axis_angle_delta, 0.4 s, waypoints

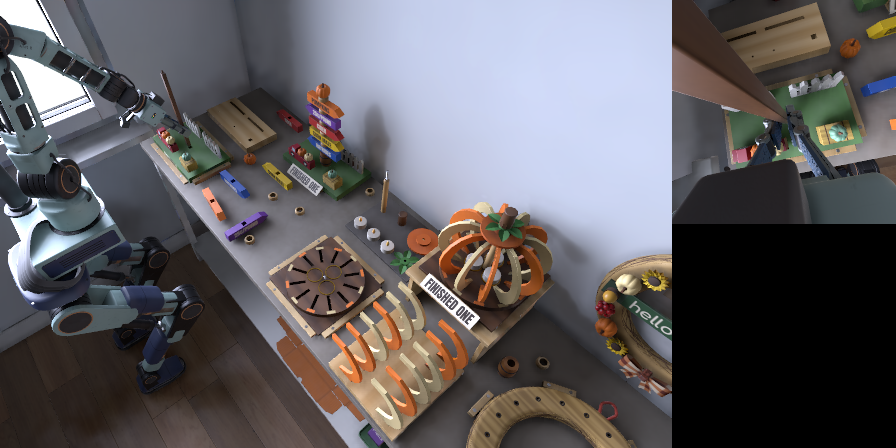R 433 138 100, 54 -1 -84, 0 -100 1, 11. Base. Camera 90 -1091 1053, 39 49 -78, 77 -64 -1

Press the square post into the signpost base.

position: 0.0 0.0 -0.2; rotation: 0.67 0.51 -0.54 0.1; gripper: 0.0
base: 0.0 0.0 0.0
